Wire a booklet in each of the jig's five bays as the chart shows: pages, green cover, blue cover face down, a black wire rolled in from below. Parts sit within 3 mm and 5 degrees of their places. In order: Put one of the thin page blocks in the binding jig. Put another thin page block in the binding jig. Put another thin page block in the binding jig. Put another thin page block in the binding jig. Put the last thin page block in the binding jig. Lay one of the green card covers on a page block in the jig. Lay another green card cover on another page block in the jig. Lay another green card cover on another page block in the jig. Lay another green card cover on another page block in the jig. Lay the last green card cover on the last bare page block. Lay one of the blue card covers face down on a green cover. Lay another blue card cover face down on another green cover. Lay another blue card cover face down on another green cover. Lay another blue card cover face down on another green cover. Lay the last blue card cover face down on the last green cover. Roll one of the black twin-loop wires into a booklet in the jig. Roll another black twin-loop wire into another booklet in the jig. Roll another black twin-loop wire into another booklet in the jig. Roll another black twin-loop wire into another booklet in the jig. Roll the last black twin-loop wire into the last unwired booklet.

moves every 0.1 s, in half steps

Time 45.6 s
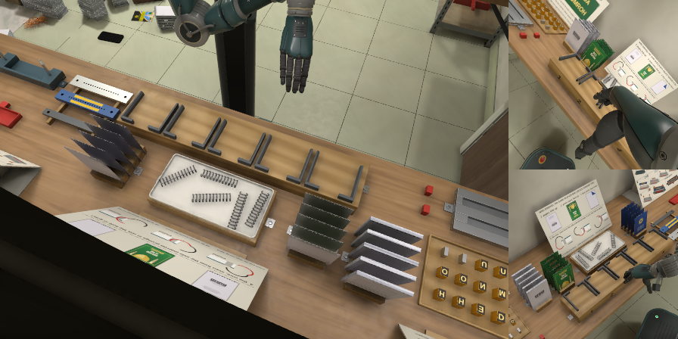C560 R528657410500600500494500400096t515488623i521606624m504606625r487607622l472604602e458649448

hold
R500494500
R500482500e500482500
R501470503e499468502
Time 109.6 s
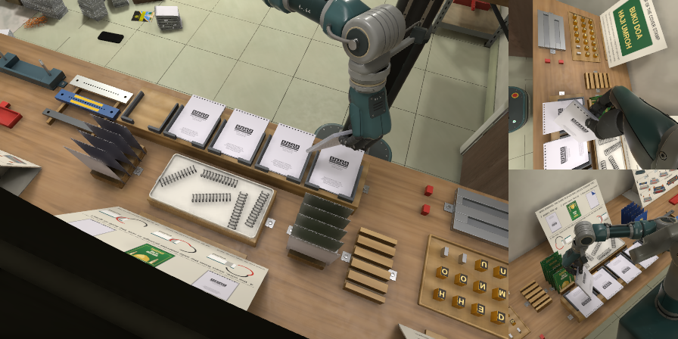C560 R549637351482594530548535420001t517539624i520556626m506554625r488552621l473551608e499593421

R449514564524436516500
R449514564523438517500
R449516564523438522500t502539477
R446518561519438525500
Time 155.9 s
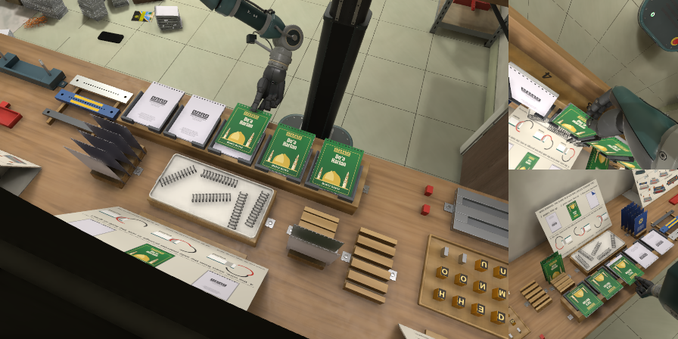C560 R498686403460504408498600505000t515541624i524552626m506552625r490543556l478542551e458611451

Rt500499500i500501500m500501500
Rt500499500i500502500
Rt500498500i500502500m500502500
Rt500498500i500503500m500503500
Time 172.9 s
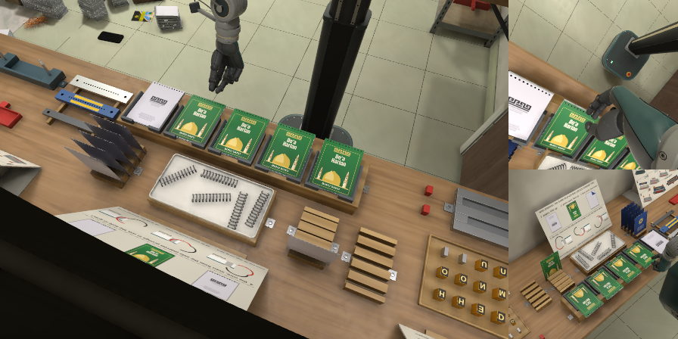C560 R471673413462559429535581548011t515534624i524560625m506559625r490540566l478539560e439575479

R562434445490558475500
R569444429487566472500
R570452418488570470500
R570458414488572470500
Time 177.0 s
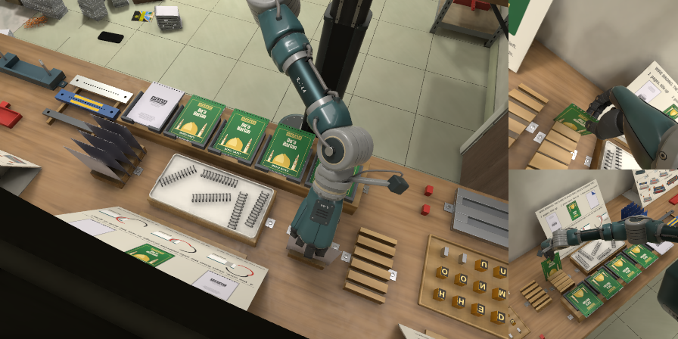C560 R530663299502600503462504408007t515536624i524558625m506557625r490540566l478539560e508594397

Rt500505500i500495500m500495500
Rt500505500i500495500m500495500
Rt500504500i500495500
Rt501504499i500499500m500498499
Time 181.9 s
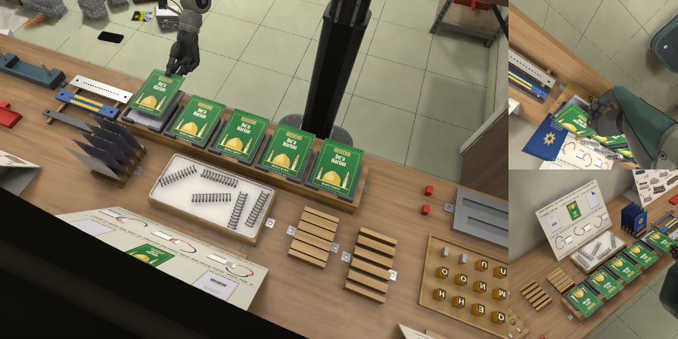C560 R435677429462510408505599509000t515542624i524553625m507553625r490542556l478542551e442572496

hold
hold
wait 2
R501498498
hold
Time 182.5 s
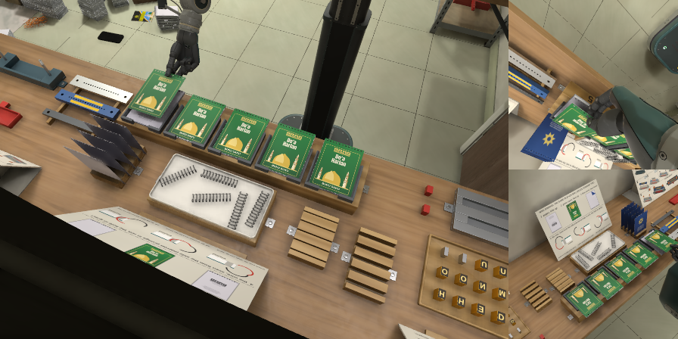C560 R434677429462511408505599509000t515542624i524553625m507553625r490542556l478542551e442572496

hold
hold
R503504499497500501500
R503510499496500503500
R504518500496500505500
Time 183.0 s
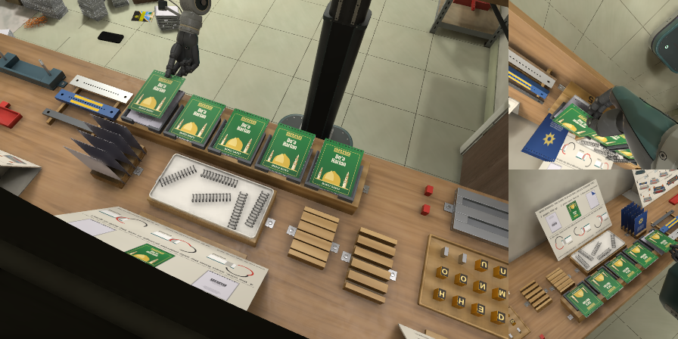C560 R434678429462509408504600508000t515542624i524553625m507553625r490542556l478542551e442573495

R504526500494500504500
R502526501494500504500
R502522501
R502516501497502501500e503522493
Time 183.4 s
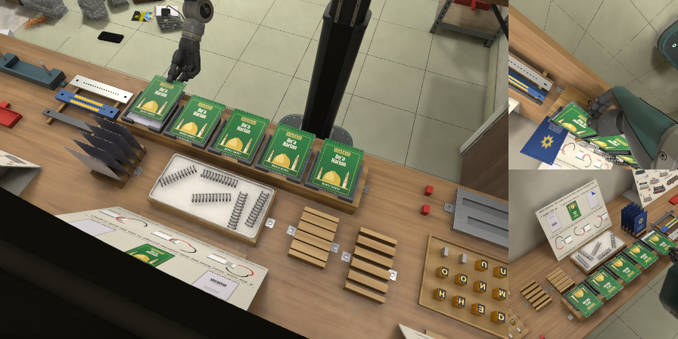C560 R434683429462505408502600504000t515542624i524553625m507553625r490542556l478542551e441579490

R504512500497500501500t501508497i499496499m499495498e504514502
Rt500503499i500499499m500498499
Rt500499500i500501500m500501500
R502498501t500499500i500502500
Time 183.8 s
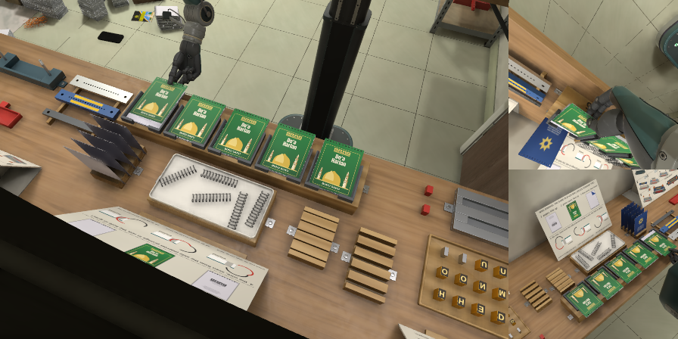C560 R434685429462503408502600503000t515541624i524554625m506553625r490542556l478542551e442581490

Rt500498500i500502500m500502500
Rt500498500i500503500m500503500
Rt500496500i500504500m500504500
Rt500496500i500502500m500504500r500499502l500499501
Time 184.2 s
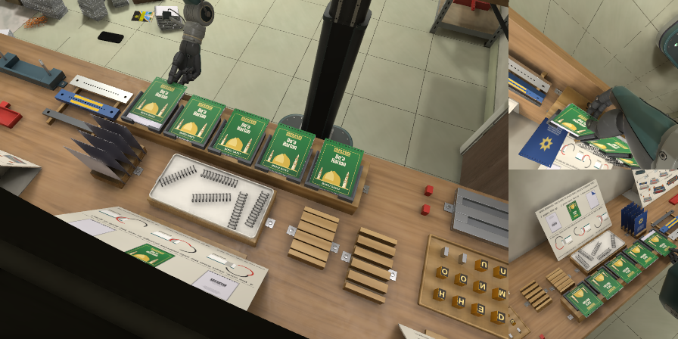C560 R434685429462503408502600503003t515539624i524557625m507556625r490542556l478542551e442581490

Rt500496500i500502500r501497503l500500503
Rr500498506l500499504
Rr500499504l501497504
R505498507r500500503l501498505
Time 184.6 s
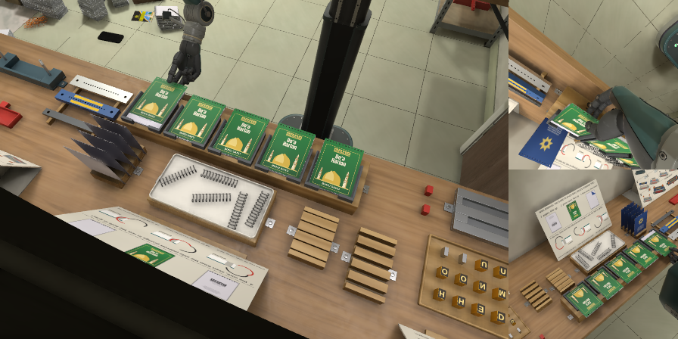C560 R434685429462503408502600503010t515535624i524559625m507559625r490540561l478540555e442581490

R510498516r500500502
R512496526508500497500r500500502
R511494528516502494500t500499500r500500502l501500502
R506490516524502492500r500500502
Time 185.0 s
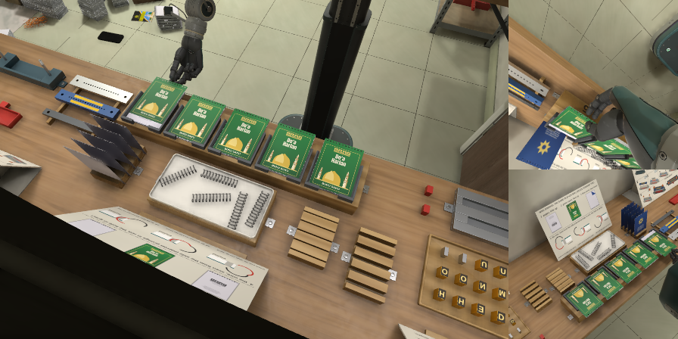C560 R436685433461510408504600509010t515534624i524559625m507559625r490540564l479539559e442578493

R501488503531500491500r500500502
R498486495532500489500
R499486493532500489500
R500488491529500490500
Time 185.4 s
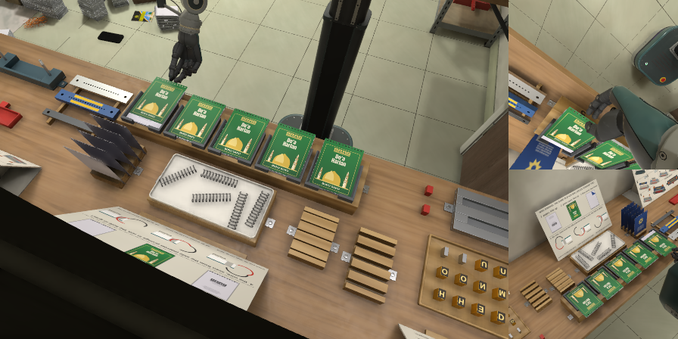C560 R436683433463534414512594532011t515534624i524559625m507559625r490540565l479539560e442570498

R500490487524500492500
R496490485522500491500
R495492487522500491500
R494494480521500492500
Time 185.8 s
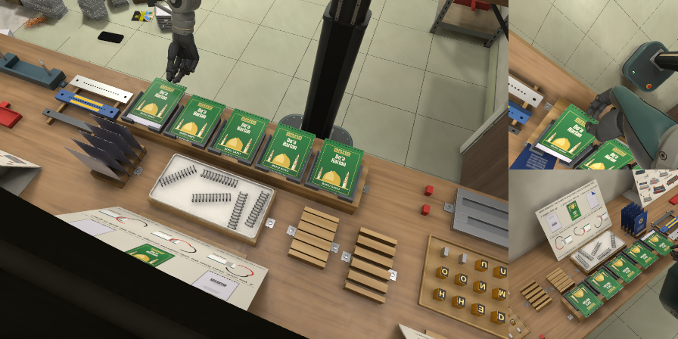C560 R435682430466550421519586547011t515534624i524559625m507559625r490540566l479539560e442568498

R491498472519500493500
R494500475
R498500486
R499498493500500500500
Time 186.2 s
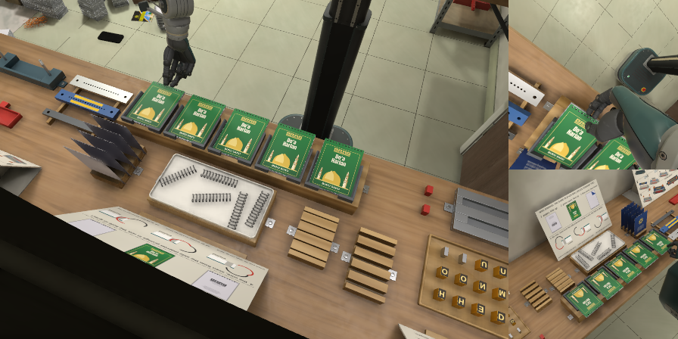C560 R433682426468558425522582554011t515534624i524559625m507559625r490540566l479539560e441568494

Ri500500501m500500501
hold
hold
R501500498
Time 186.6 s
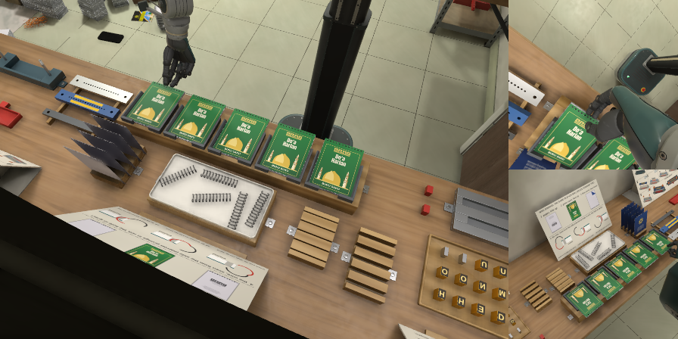C560 R433682426468558425522581554011t515534624i524559626m507560625r490540566l479539560e441568494

R504496502
R506484510498502499500m499500500
R509470518499508497500i500498499m499499499
R507448512496524489500i500500499m500499500
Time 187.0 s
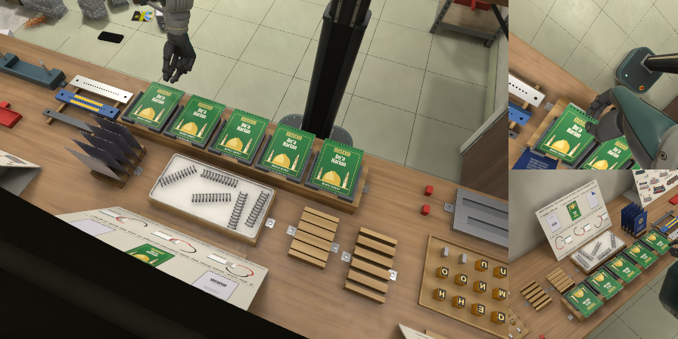C560 R434677428466558426526581552011t515534624i524558625m506560625r490540566l479539560e442566498

R504430500493540483500t500501500
R499430484490554475500i500501500
R493438472489564472500
R487448463488570470500
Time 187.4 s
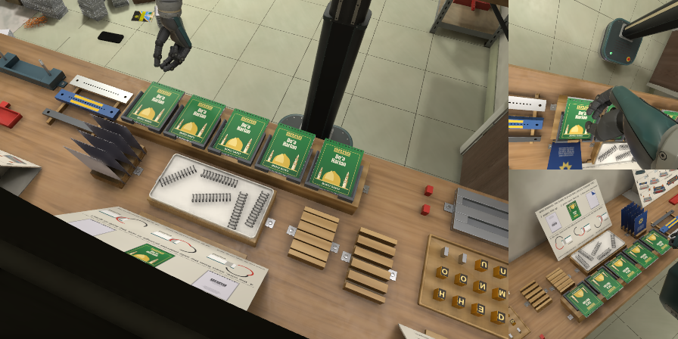C560 R433664426451560438554578532010t515534624i524559625m506559626r490540566l479539560e445563506

R487454458488570470500
R486456456488570470500
R484458455488570470500
R482460454486570469500
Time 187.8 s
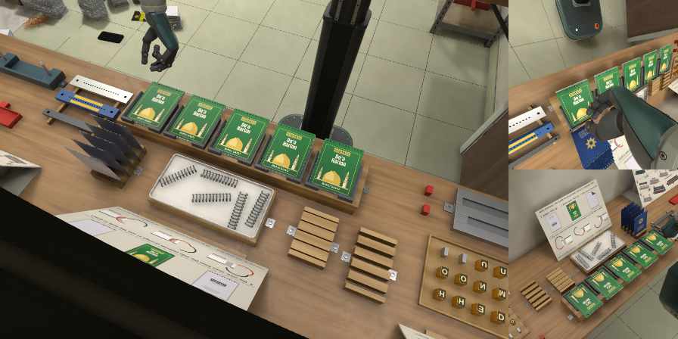C560 R429655417439569462578562489010t515535624i524559625m506559626r490540566l479539560e444563504

R480462453488570470500
R480464453487568472500
R480466453487568472500
R479468452488570470500
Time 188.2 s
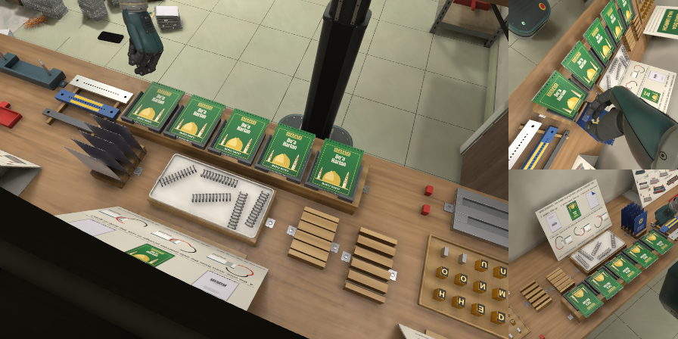C560 R424648408443581486572541444010t515535624i524559625m506559626r490540566l479539560e442563498

R477468451488570470500
R476470449488570470500
R476470449486570469500
R475472450487570472500
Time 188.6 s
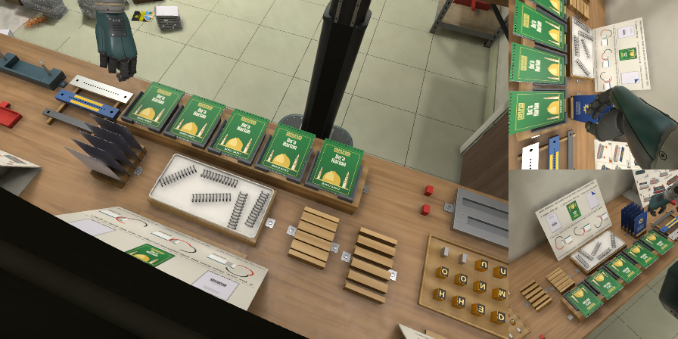C560 R418641396465593504535517408010t515535624i524559625m506559626r490540566l479539560e440564491

R475474450487570472500e491496463
R472474447487570472500e492494456
R471474444487570472500
R472478442489566472500
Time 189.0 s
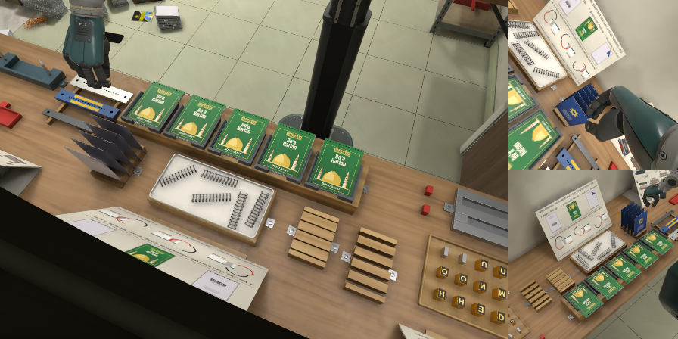C560 R412636384490599507486506401010t515535624i524559625m506559626r490540566l479539560e438563482

R472482442490556475500
R480486453493538483500
R489492468495520493500
R496494485498508499500
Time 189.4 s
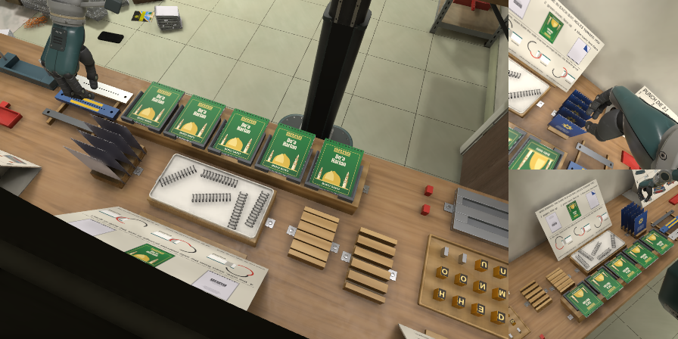C560 R408634374503600503463504407010t515535624i524559625m506559626r490540566l479539560e438564473

hold
hold
hold
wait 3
R505500503
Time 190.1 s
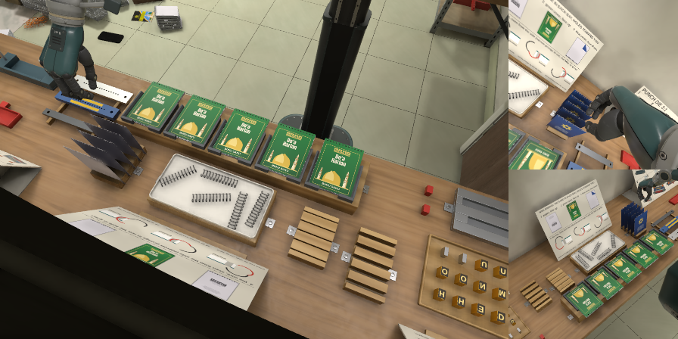C560 R408634374503600504463504407010t515535624i524559625m506559626r490540566l479539560e438564472

hold
hold
hold
R504502502
R504514502e499514497
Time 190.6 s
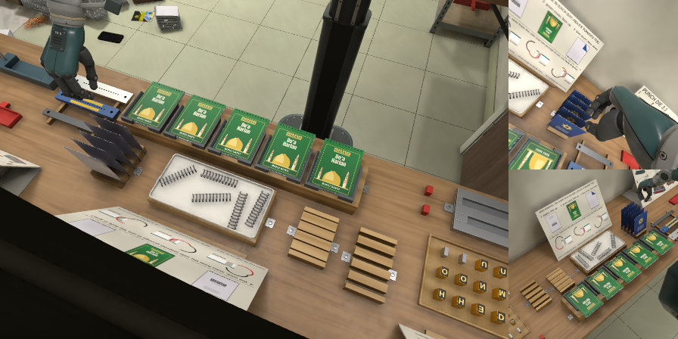C560 R408634374503600503463504407010t515535624i524559625m506559626r490540566l479539560e438564472

R504530502e501534498
R504544502e499544497
R504552502e500548496
R504552500e500550496
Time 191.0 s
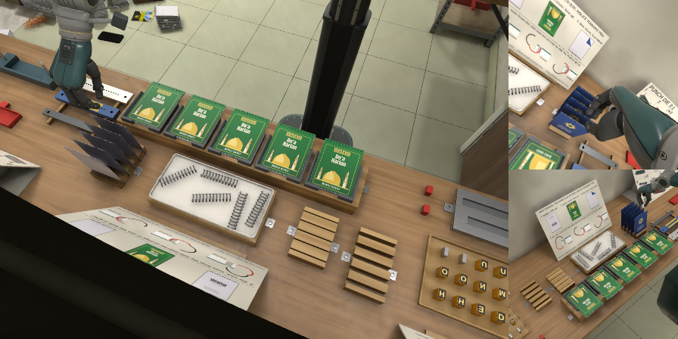C560 R408642374503600504463504407010t515535624i524559625m506559626r490540566l479539560e438572472

R504546502e501548498
R504534502e500540500
R504526502e500538500
R504516502e500530500
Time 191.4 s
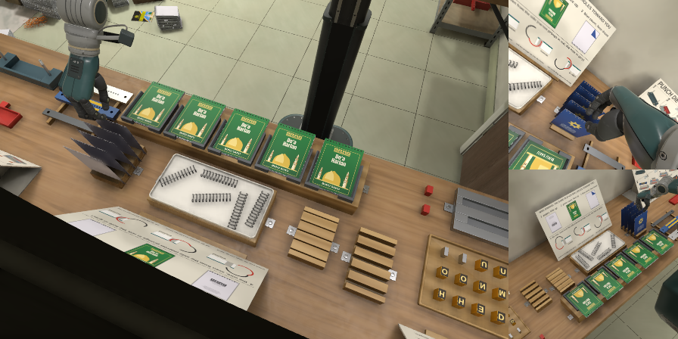C560 R408652374503600503463504407010t515535624i524559625m506559626r490540566l479539560e438581472

hold
hold
hold
hold
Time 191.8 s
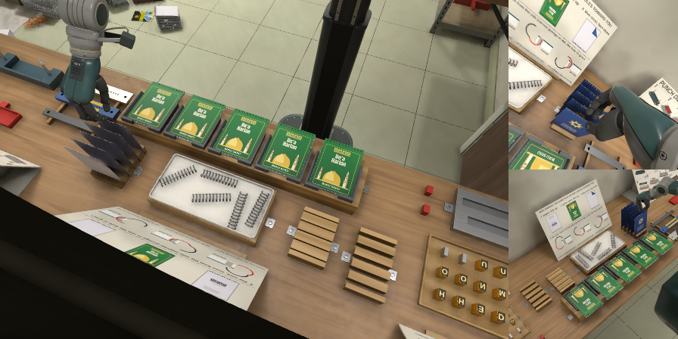C560 R408653375503600504463504407010t515535624i524559625m506559626r490540566l479539560e438583472

hold
R504504502
R504510502497502501500
R505520503
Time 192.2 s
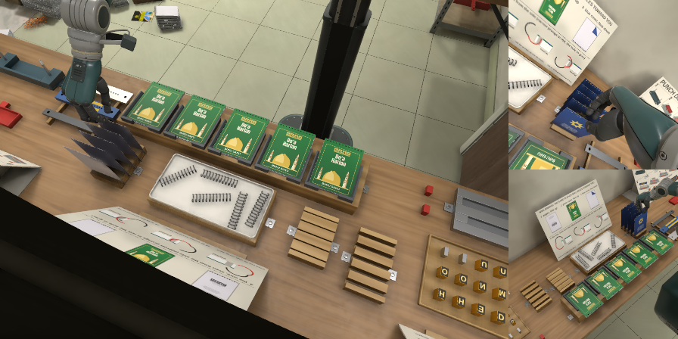C560 R408655375502600503462503407010t515535624i524559625m506559626r490540566l479539560e438583472

R506528505497502501500
R507528508497502501500
R508524511
R508514511
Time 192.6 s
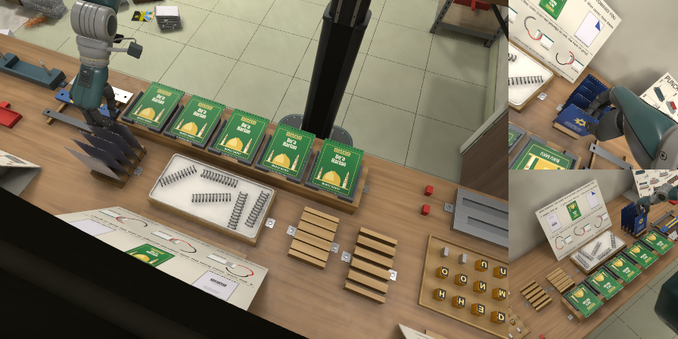C560 R409661376502600501461502408010t515535624i524559625m506559626r490540566l479539560e438585473

R506508510
hold
hold
Rt500502500i500498500m500496499
Rt500504500i500496500m500494499
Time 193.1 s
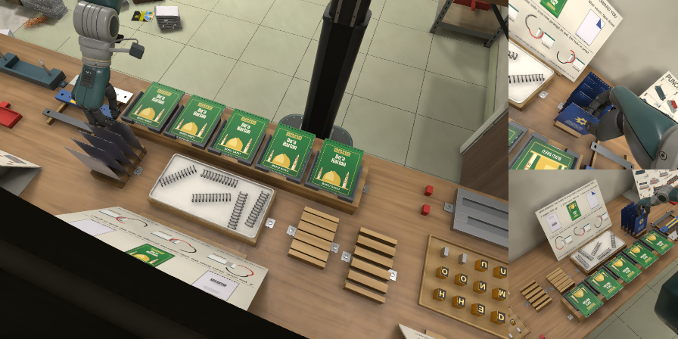C560 R409662377502600501461502408010t515535624i524559625m506559626r490540566l479539560e438585474

hold
Rt500504500i500496500m500495500
Rt500503500i500496500
Rt500504500i500496500
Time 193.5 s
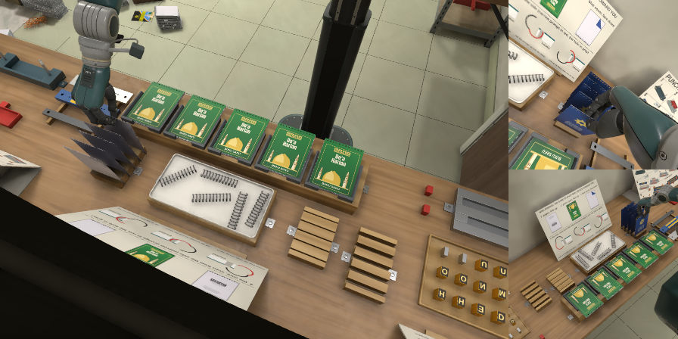C560 R409662377502600501461502408000t515539624i524555625m506553625r490540566l479539560e438585473

Rt500502500i499500500
R504500502t501506498i499499499m499497498r500500499l500500498
Rt501511496i499497498m499495497r500500497l500500497
Rt501512495i499496498m499494497
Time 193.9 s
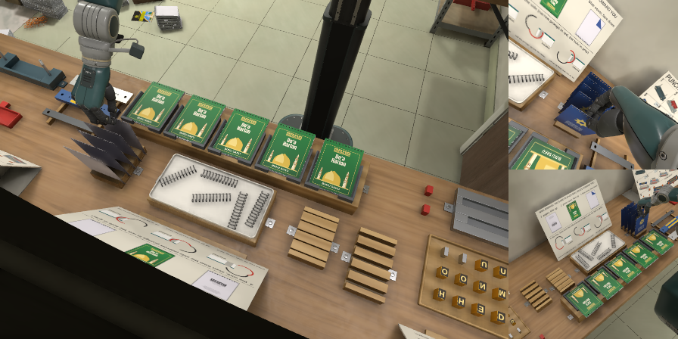C560 R409662377502600501461502408000t515540624i523553625m506552625r490540564l479539558e438585473

Ri499495498m500493497r500500497l501500497
Rr500500497
Rl501501498
Rr500500497l500500498
hold
Ri499496499r500501497l500500498
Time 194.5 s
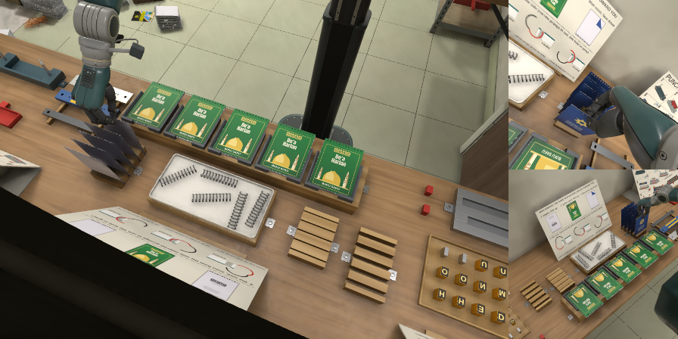C560 R409662377502600501461502408000t515541624i523552624m507551625r490540560l479539554e438585473

Re501510503
R504498500e503522508
Rr500501499l500501499e503528508
Re503526504
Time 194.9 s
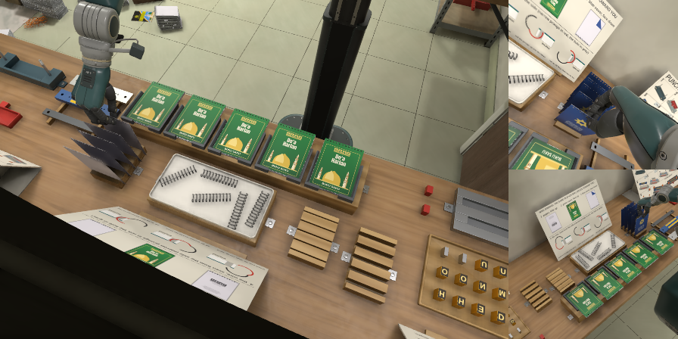C560 R409662377502600501461502408000t515540624i523552625m507551625r490541557l479540553e438589475

Re505530504
Rr499501499l500501499e505528504
Re505528504
Re505530503
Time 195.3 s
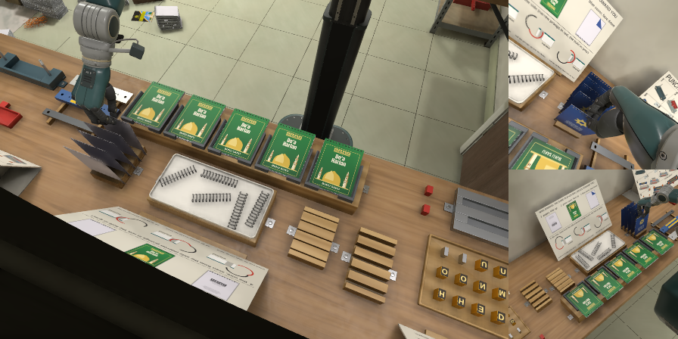C560 R409662377502600501461502408000t515540624i523552625m507551625r490542556l478541552e439595476

Re505528503
Re506530501
R504500500e509538500
Re511538501
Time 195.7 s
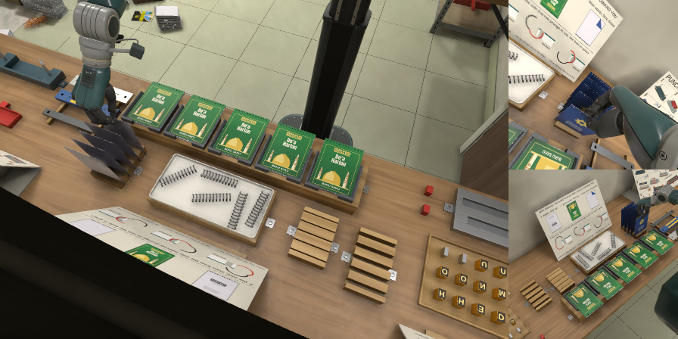C560 R409662377502600501462502408000t515540624i523552625m507551625r490542556l478541551e441601477

Re511536501
Re512538499
Re514542498
Re516544494
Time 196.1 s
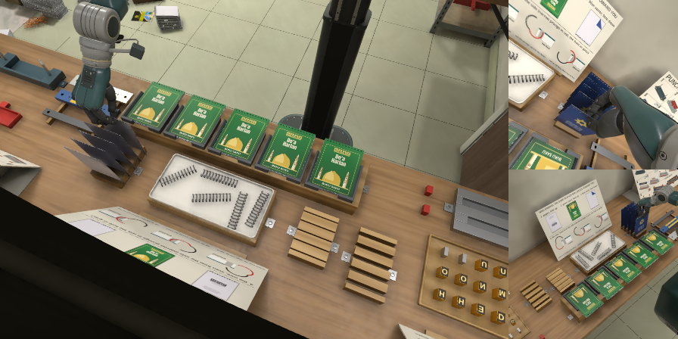C560 R409662377502600501462502408000t515540624i523552625m507551625r490542556l478541551e443609477

Re520546492
Re522550491
R503498499e526552488
Re527552480
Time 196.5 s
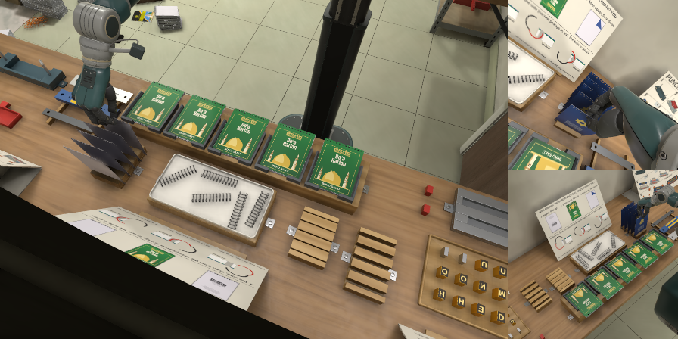C560 R409662377502600501462502408000t515540624i523552625m507551625r490542556l478541551e447620475

Re530550479
Re532550475
R504494502e528540478
R504486502e513518486
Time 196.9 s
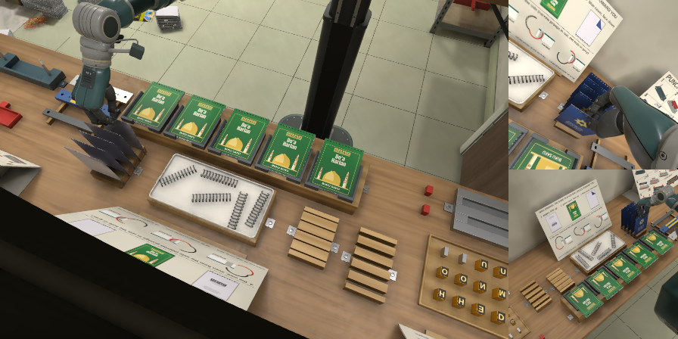C560 R409662377502600502462502408000t515540624i523552625m507551625r490542556l478541551e454630470

R504470502
R503448504499502502500
R507430514
R515422534497500501500
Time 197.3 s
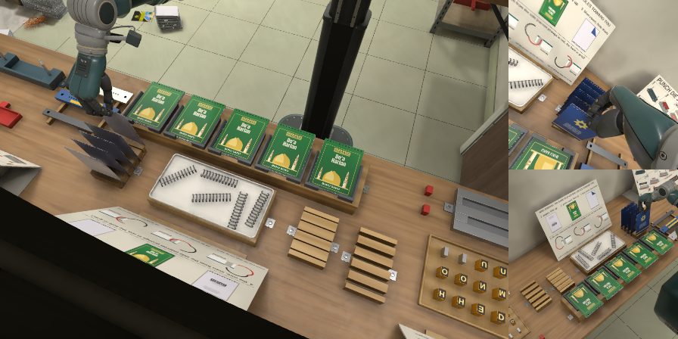C560 R410652378501600501461502408000t515540624i523552625m507551625r490542556l478541551e452628471

R523432553492500503500e498494555
R535458570480500506500e532538573
R543482582471498510500e568574586
R545504590459498516500e610600595
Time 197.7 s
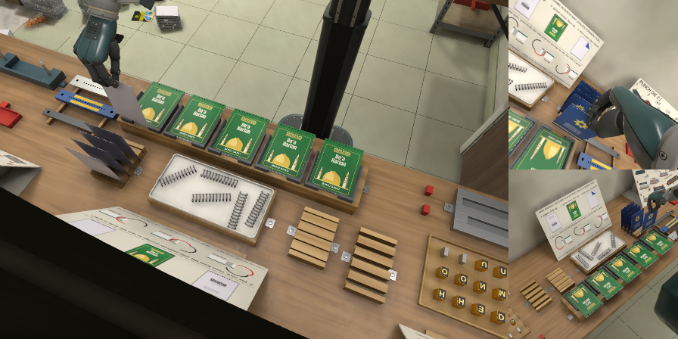C560 R416642391496599487462487408000t515540624i523552625m507551625r490542556l478541551e458634486

R546516593448500520500e647602601
R545528592443502522500e671588597
R543532587442500523500e676564582
R540536579445500522500e663540562
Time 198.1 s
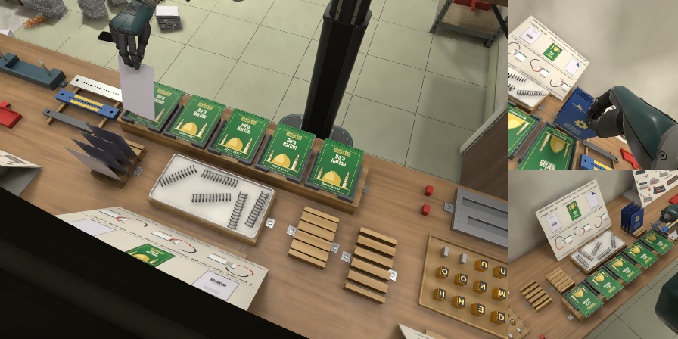C560 R425646409481584449468446422000t515540624i523552625m507551625r490542556l478541551e493653506

R535536570448500520500e645526536
R532540564449502518500e634528493
R530544559449502518500e622534450
R530548552451500519500e598530429
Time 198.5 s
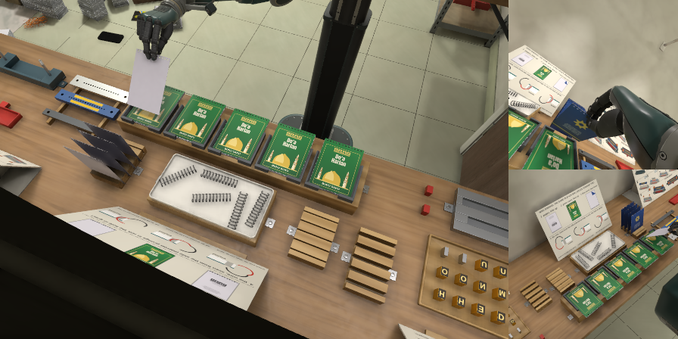C560 R431652422472561426476420444000t515540624i523552625m507551625r490542556l478541551e522659506

R530556543451500519500e563520433
R526560534455500516500e531512453
R516552521468500511500e505506480
R508536511483500507500e492502498
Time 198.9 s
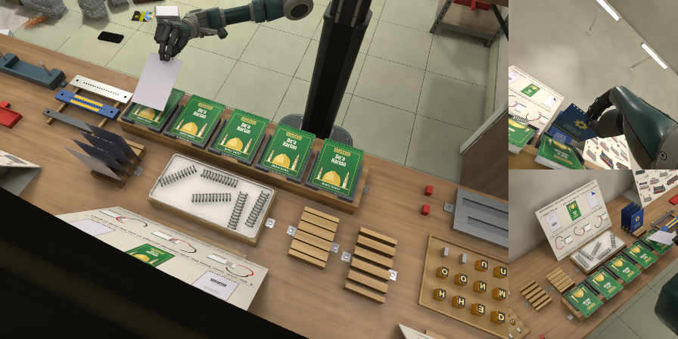C560 R436663431465527410488404476000t515541624i523552625m507551625r490542556l478541551e532662496

R504516502e492500503
Re496500500
hold
hold
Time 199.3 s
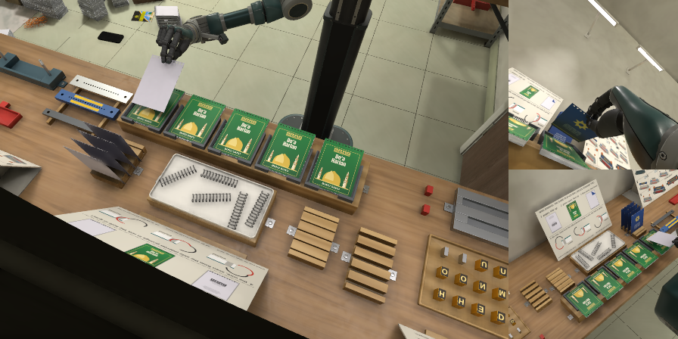C560 R436665432465524410490403478000t515541624i523552625m507551625r490542556l478541551e531662497

hold
hold
R502502496
R500502496
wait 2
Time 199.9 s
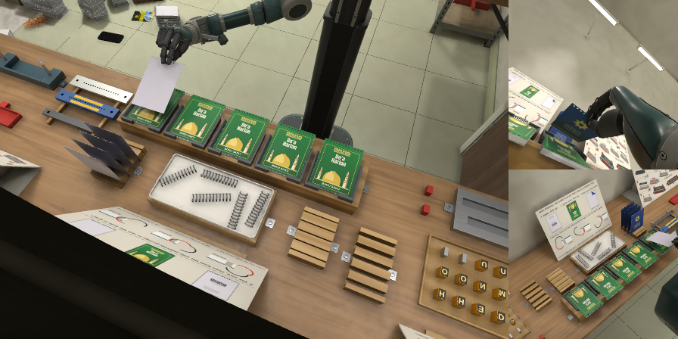C560 R436666431465524410490403478000t515541624i523552625m507551625r490542556l478541551e530662496

hold
R503508499495500502500
R501520498490500506500
R498536495483500512500
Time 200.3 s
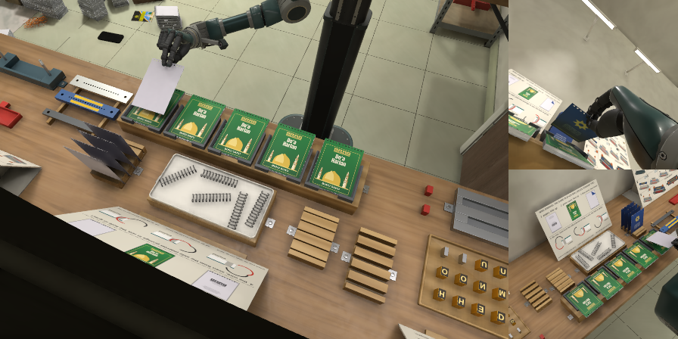C560 R436669431464518409493402483000t515541624i523552625m507551625r490542556l478541551e530663494

R497550492476500517500
R497558492471500519500
R499556493472500517500
R500548496480500515500
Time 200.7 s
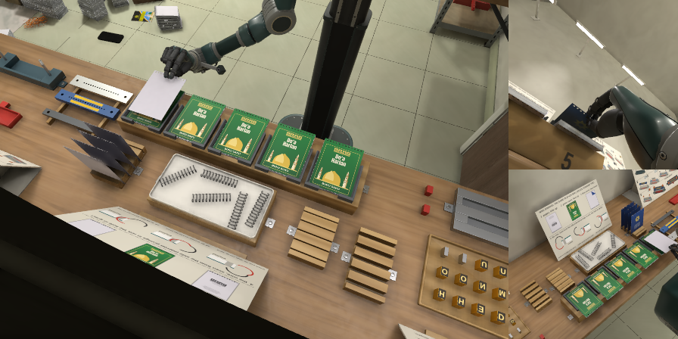C560 R435679430463497407505400502000t515541624i523552625m507551625r490542556l478541551e518665482

R501538498487500509500m499493496r500501499
R503526499494500504500
R503516499497500501500t501508498i499497499m499495498r500501500
R503508499t500502499i500499499m500498499r500500501
